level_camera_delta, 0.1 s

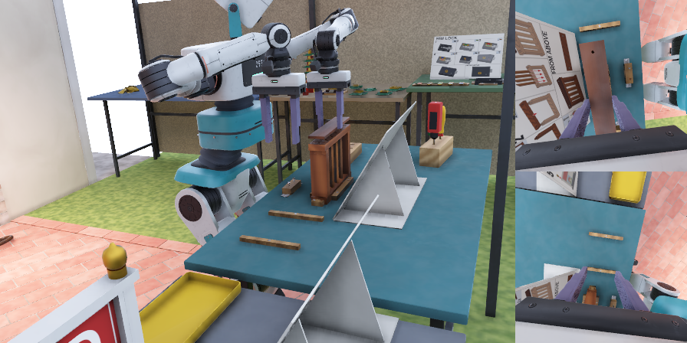R 40 314 1230, 0 100 1, -89 0 45, 66. L 205 354 1518, 0 100 -1, -90 1 45, 52. Base. Camera 577, -2 31 95, 100 8 0

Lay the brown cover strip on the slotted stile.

R501500500 L500511500499500500490 B500500500
